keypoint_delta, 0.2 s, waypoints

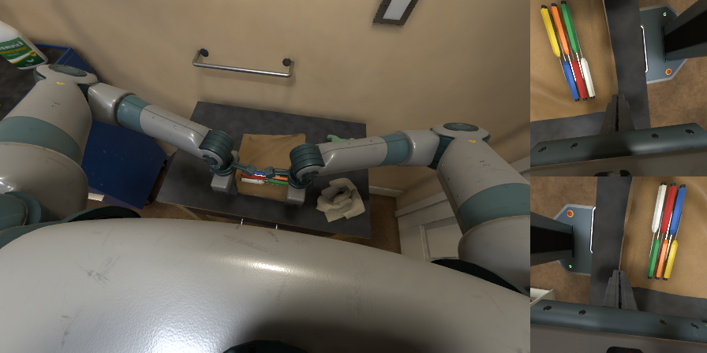R 86 667 210, -5 100 -5, 19 6 98, 2. L -114 670 248, 3 100 -7, -19 -6 -98, 2. Base. Camera 1471, 0 91 41, 100 0 0

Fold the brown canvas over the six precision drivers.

R505485525495495476497500484 L504487523495495476497500484 B500500500
